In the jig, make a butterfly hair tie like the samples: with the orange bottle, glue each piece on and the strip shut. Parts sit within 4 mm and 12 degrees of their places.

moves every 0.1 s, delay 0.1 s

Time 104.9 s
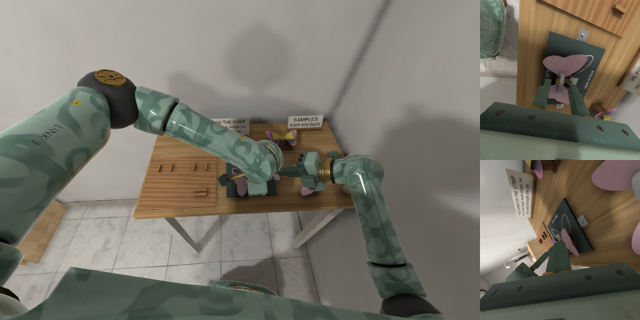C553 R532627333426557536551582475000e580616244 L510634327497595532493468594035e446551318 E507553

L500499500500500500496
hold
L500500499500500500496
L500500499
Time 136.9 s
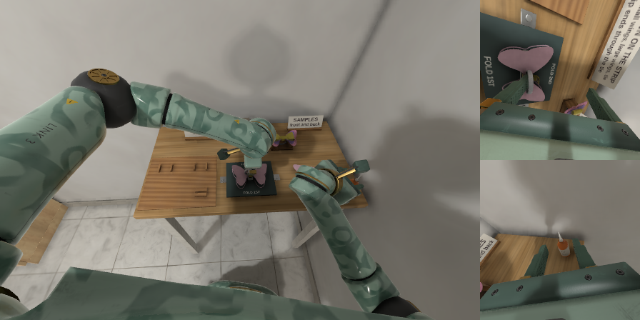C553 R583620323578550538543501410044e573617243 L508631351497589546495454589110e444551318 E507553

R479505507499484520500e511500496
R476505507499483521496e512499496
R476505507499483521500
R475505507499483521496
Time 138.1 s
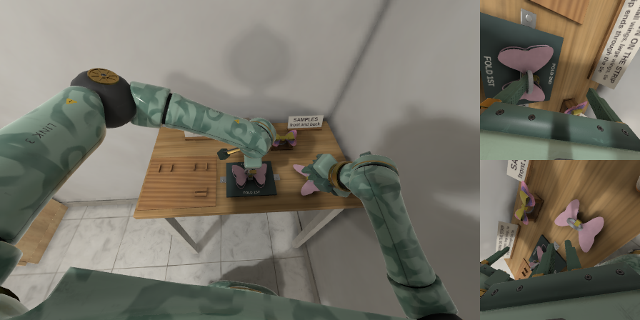C553 R552625331473579555570556455020e589614239 L508630351497589546495454588110e444551318 E507553

R477500504499484521500e503498505
R479501503499485520496e500499507
R480502502500486518500e497500508
R480503503500490512497e492501508
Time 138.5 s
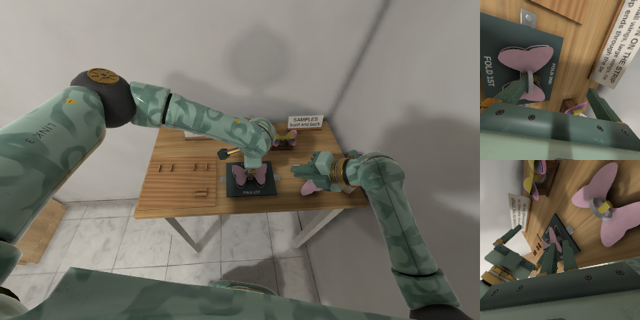C553 R542625332438565543558575469012e590613241 L508630351497589546495454588110e444551318 E507553

R480506504500495506500e487503507
R479509505500498502497
R478511505
R478511506
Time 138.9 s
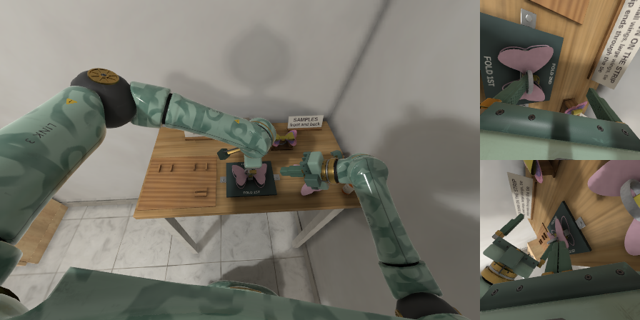C553 R533628334426557536551582475000e585614245 L508630351497589546495454588110e444551318 E507553

R479511505
R484509504
R489506502
R495503501
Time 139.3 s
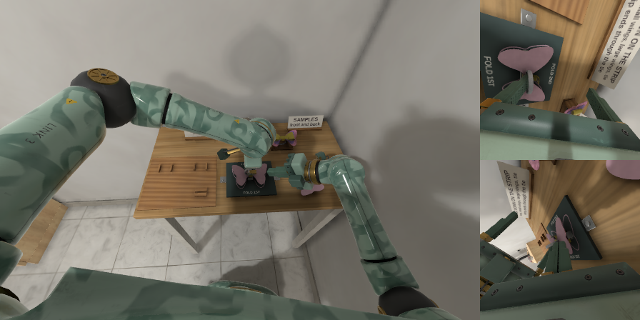C553 R524632336426557536552582475000e579615247 L508630351497589546495454589110e444551318 E507553

R498501501
hold
hold
hold
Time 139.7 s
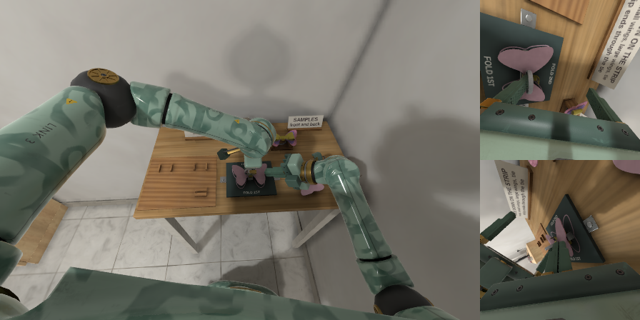C553 R523633337426557536552582475000e578615247 L508630351497589546495454588110e444551318 E507553

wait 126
L500499499
L500496498
L500492496
L501489493
L501488489499500500500
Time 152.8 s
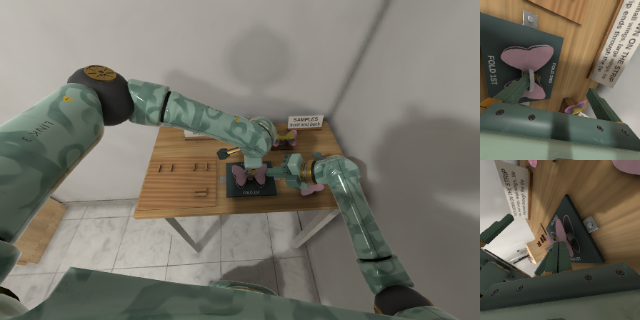C553 R523633336426557536552582475000e578615247 L508628349497588546495453588110e444549318 E507553

L500490486495500499500
L500496487489500499500
L500501488484500499500
L501505488482500499500
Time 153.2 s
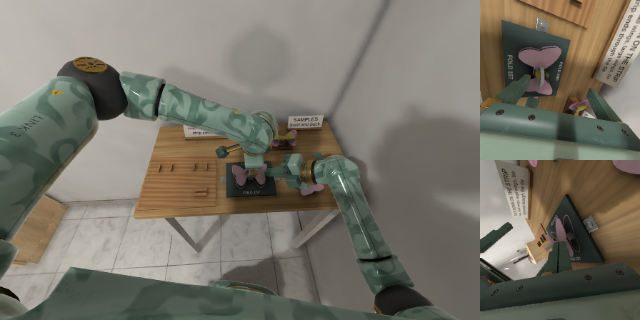C553 R523633337426557536552582475000e578615247 L508625344498593536495464593110e442547318 E507553

L502505487481500499500
L501505487481500499500
L500504488481500499500
L500502490481500499500
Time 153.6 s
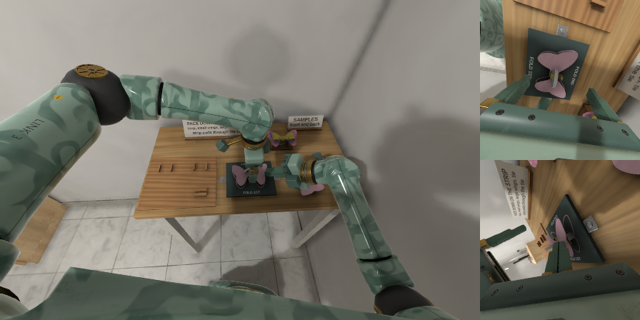C553 R523633337426557536552582475000e578615247 L508628339499600509494491599110e442549318 E507553

L500500491481500499500
L501498493481500499500
R499500500 L500497493481500499500
R494503502 L500497493481500499500
